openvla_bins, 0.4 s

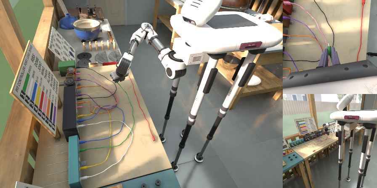R -173 -95 1255, -33 35 87, 81 -36 46, 11. Base. Camera 882, 5 -74 -67

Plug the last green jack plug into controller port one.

105 164 78 130 86 90 1 128 128 128
